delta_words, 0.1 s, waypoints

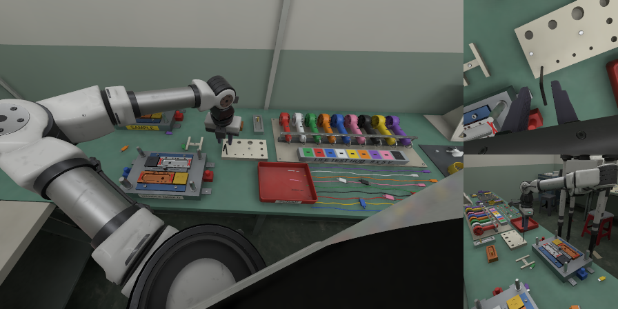R -25 467 431, 2 99 16, 98 1 -20, 30. Base. Head -22 52. Camera 591, 0 79 62, 100 0 0

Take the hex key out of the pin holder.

R down 10 tipaway 0 B500500500 E496496
